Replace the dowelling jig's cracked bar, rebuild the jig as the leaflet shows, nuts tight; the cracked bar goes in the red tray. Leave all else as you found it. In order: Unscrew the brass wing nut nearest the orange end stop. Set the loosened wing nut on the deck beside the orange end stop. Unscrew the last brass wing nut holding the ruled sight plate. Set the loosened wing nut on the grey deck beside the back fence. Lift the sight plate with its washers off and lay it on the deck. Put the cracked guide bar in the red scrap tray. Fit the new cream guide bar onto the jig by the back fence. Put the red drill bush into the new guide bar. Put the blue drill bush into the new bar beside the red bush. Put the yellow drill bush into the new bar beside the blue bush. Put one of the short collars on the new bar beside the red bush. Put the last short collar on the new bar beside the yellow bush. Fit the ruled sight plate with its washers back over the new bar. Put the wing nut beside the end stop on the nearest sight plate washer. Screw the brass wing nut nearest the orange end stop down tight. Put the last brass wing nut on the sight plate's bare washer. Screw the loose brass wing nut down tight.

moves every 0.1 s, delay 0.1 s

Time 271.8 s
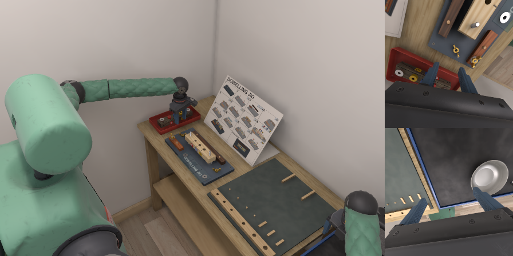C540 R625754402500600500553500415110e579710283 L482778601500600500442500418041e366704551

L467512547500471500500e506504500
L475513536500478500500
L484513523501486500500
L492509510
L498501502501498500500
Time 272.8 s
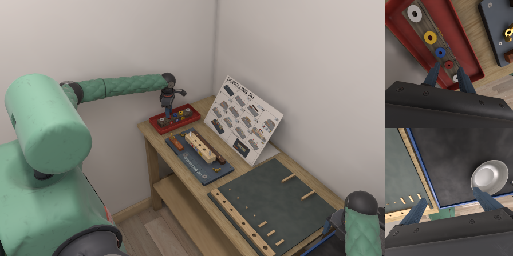C540 R625754402500600500553500415110e579709283 L469787621500600500479500402042e365706551

L499508499
L499504498
hold
hold
L499498499501500500477
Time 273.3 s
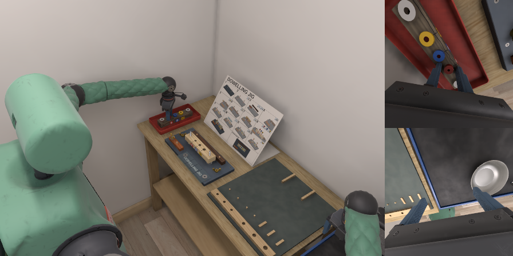C540 R625754402500600500553500415110e579709283 L469792621500600500479500402035e366708551

hold
hold
L500497499
hold
hold
hold
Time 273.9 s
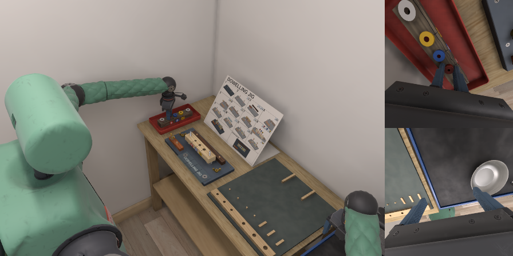C540 R625754402500600500553500415110e579709283 L469792621500600500479500402021e366708551

hold
L499485499
L499472499
L500463498
L503463494
L511467481
